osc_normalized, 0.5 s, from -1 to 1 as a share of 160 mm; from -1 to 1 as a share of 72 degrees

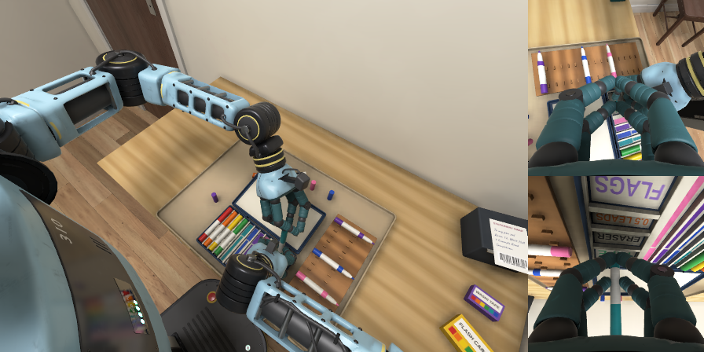R 350 -52 828, 50 15 -86, -29 96 0, 0, tips 19 -6 130, 19 7 130, -19 11 132, -19 -14 132. L 390 -52 943, -17 -62 -77, -98 7 16, 0, tips 19 5 131, 19 -7 131, -19 -6 131, -19 6 131. Base. Camera 225 -176 1431, 35 43 -83, 75 -67 -3

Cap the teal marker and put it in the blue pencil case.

[-0.003, 0.000, 0.001, 0.000, 0.000, 0.000, 1.00, 0.000, 0.000, 0.000, 0.000, 0.000, 0.000, 0.000, 0.000, 0.000, 0.000, 0.000, 0.000, -0.004, 0.000, 0.001, 0.000, 0.000, 0.000, 0.99, 0.000, 0.000, 0.000, 0.000, -0.007, 0.001, 0.000, 0.000, 0.000, 0.000, 0.000, 0.000, 0.000, 0.000, 0.000]
